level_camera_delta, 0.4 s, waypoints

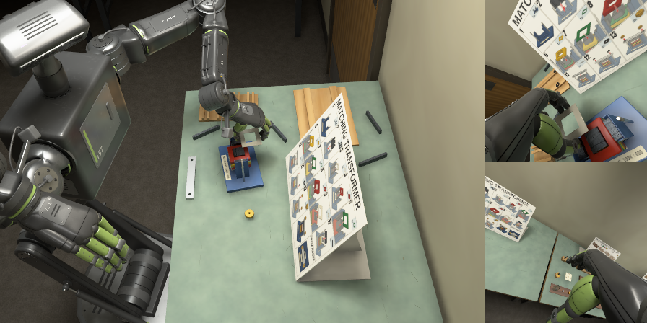R -301 734 442, 0 100 0, 98 0 -21, 96, tips 15 -12 123, 21 106 124, 4 106 125, -13 107 122, -28 104 102. L -49 1119 1030, -10 98 18, -98 -7 -18, 57, tips 15 -11 125, 24 -83 125, 6 -82 125, -10 -41 60, -22 -40 54. Base. Camera 1234, -5 77 64, 100 6 0

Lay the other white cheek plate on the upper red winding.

R500501499t500500500i500500500 L467510474502502503485t500495500i499501501m500503500r500500501l500500501 B500500500
